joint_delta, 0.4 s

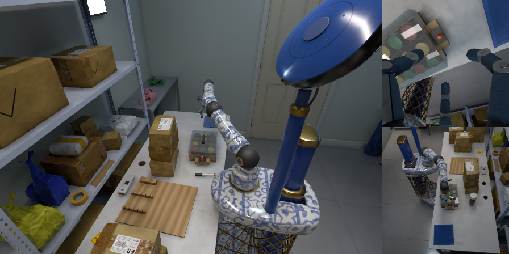R joints 46 69 -65 40 57 91 64, 337 -568 222, 0 0 -100, -82 -57 0, 79, tips 0 -47 147, 41 23 146, -41 24 147. Torso joints 539. Base. Camera 148 797 1041, 19 -81 -56, -98 -21 -3

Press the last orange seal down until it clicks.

R501499499494498504503501t500500500i501500500m499500500
